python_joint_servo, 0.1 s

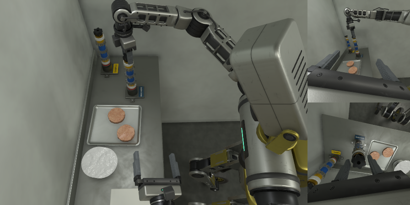R joints 112 45 -97 63 -80 105 167, 529 -348 258, 0 0 -100, -52 85 0, 52. L joints 19 37 -7 132 -81 56 -54, 370 68 265, 25 -97 -7, -89 -20 -42, 110. Torso joints 376. Base. Camera 344 304 930, 6 -54 -84, -99 -11 0
right.servo_j([1.952, 0.782, -1.693, 1.098, -1.394, 1.826, 2.916])
right.gripper.move(0.052)
left.servo_j([0.326, 0.649, -0.129, 2.307, -1.413, 0.986, -0.940])
left.gripper.move(0.110)
torso.move(0.376)
base.move(0.000, 0.000, 0.000)

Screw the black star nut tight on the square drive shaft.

right.servo_j([1.943, 0.782, -1.677, 1.098, -1.404, 1.833, 2.638])
